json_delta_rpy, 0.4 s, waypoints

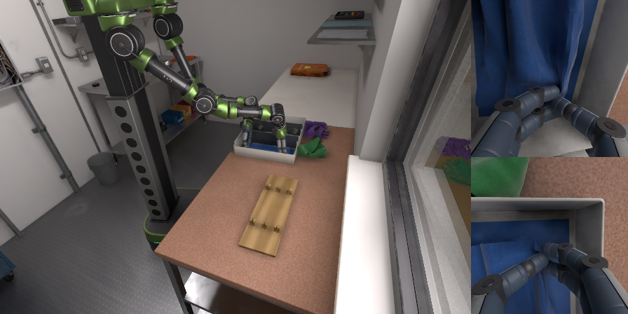R 709 -74 31, 14 -25 -96, -16 -96 22, 0, tips 0 -10 142, 12 -1 144, -12 -2 144. L 503 -15 31, -7 -30 -95, -14 -94 31, 0, tips 0 9 142, 12 3 145, -12 7 141. Base. Camera 665 -1181 768, -16 81 -57, 99 15 -6

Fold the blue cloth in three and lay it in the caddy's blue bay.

{"right": {"position": {"x": 0.3, "y": 4.3, "z": 29.4}, "rotation": {"roll": 4.4, "pitch": 2.4, "yaw": -0.4}, "thumb": {"thumb_x": 0.0, "thumb_y": 23.9, "thumb_z": -14.4}, "index": {"index_x": 0.0, "index_y": -20.8, "index_z": -12.7}, "middle": {"middle_x": 0.0, "middle_y": -18.9, "middle_z": -12.5}}, "left": {"position": {"x": 0.6, "y": 0.1, "z": 25.9}, "rotation": {"roll": 5.8, "pitch": -1.5, "yaw": 0.0}, "thumb": {"thumb_x": 0.0, "thumb_y": -22.1, "thumb_z": -13.1}, "index": {"index_x": 0.0, "index_y": 20.7, "index_z": -14.3}, "middle": {"middle_x": 0.0, "middle_y": 13.8, "middle_z": -9.0}}, "base": {"forward": 0.0, "left": -0.2, "turn_left": 0.0}}
